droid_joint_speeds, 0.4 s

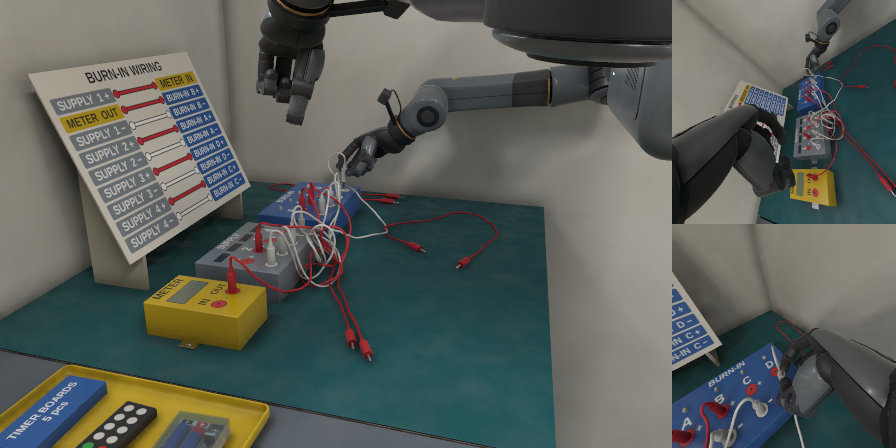R joints -6 60 -3 95 -136 37 -96, 574 -403 85, 50 47 -73, 58 -81 -13, 0, tips 16 36 108, 25 58 110, 6 45 62, -14 43 56. L joints 52 79 -46 136 78 -51 8, 502 99 293, 17 -1 -99, -48 87 -9, 7, tips 17 -30 108, 25 -63 109, 6 -44 75, -13 -40 66. Torso joints 701. Base. Camera 252 762 424, 26 -90 -35, -96 -28 0

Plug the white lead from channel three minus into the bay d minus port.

[-0.02, 0.02, 0.01, -0.01, 0.04, -0.03, -0.02, 1.00, 0.000, 0.000, 0.000, 0.000, 0.000, 0.000, 0.000, 0.000, 0.000, 0.000, 0.000, 0.000, 0.00, 0.00, 0.00, 0.00, 0.00, 0.00, 0.00, 0.92, 0.000, 0.000, 0.000, 0.000, 0.000, 0.000, 0.000, 0.000, 0.000, 0.000, 0.000, 0.000, 0.000, 0.000, 0.000, 0.000]
